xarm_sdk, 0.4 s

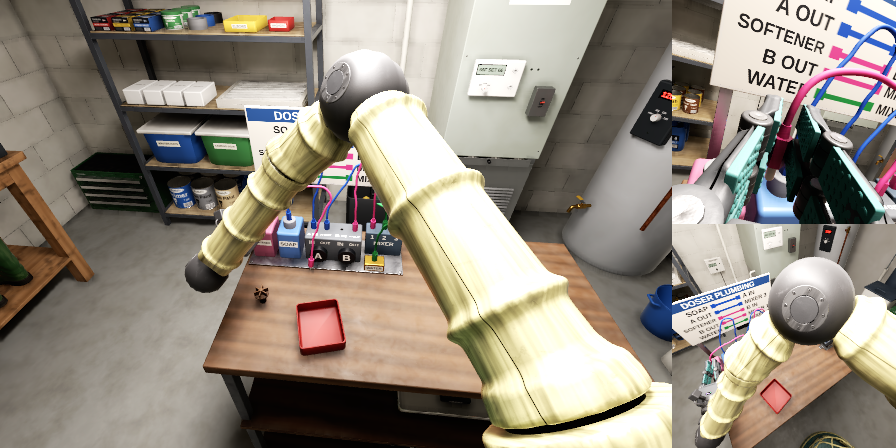R 844 57 221, 87 -50 1, -50 -87 0, 15. Camera 135 -15 729, 76 -13 -63, -17 -98 0
arm.set_servo_cartesian([844.0, 56.6, 221.3, 17.9, -89.1, 132.4])
arm.set_gripper_position(114)

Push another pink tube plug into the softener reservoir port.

arm.set_servo_cartesian([907.0, 80.3, 199.3, 39.0, -89.5, 111.8])
arm.set_gripper_position(0)
